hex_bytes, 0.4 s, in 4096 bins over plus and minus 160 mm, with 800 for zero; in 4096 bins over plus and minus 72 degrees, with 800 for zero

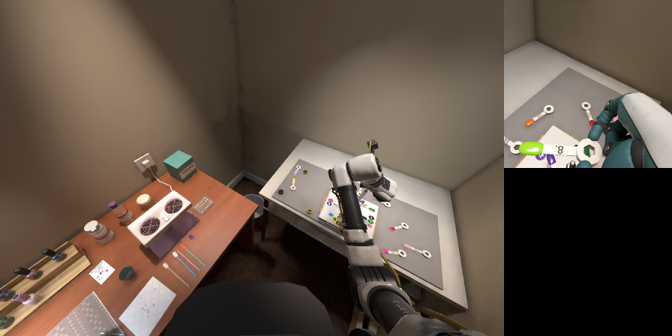R 465 527 395, 16 91 39, 92 0 -39, 13, tips 17 27 106, 18 66 108, 6 45 64, -10 42 57, -22 41 52. Base. Camera 1516, 0 72 70, 100 0 0

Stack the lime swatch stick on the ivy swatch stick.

82E78C8DE8098007EDFFF800800800800800800800800800800800800800800800800800800
